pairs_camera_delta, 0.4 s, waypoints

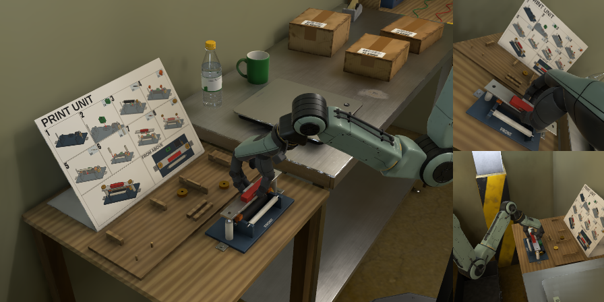R 62 87 1227, 2 83 55, -81 -31 50, 24, tips 20 36 148, 31 78 149, 9 79 149, -13 51 68. Base. Camera 813, -2 -83 -56

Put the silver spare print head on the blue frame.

position x=+0 y=+5 z=+4 grip=-15 thumb thumb_x=+2 thumb_y=+21 thumb_z=-7 index index_x=-1 index_y=-11 index_z=-3 middle middle_x=-1 middle_y=-11 middle_z=-4 ring ring_x=+0 ring_y=+0 ring_z=+0
